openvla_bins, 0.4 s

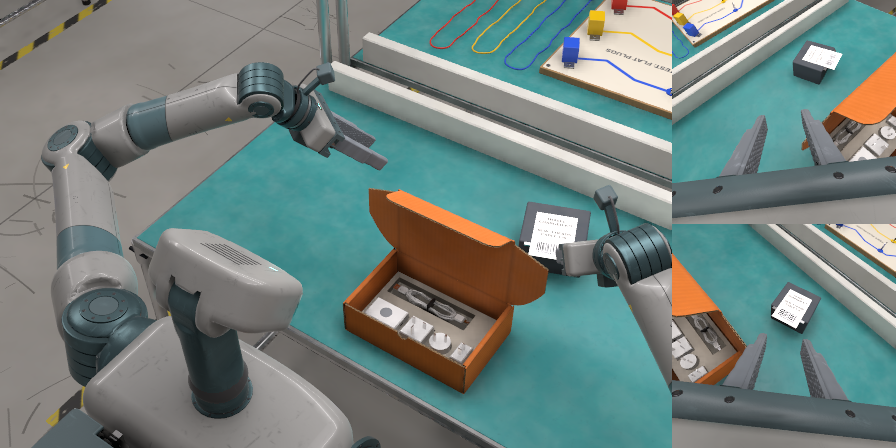R 388 48 1467, -2 2 100, 99 -11 3, 50. L 64 -127 1616, 70 32 64, 32 66 -68, 50. Base. Camera 1317, -5 -71 -71

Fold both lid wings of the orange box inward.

130 152 151 134 156 157 100 120 152 170 125 114 112 100 128 128 128
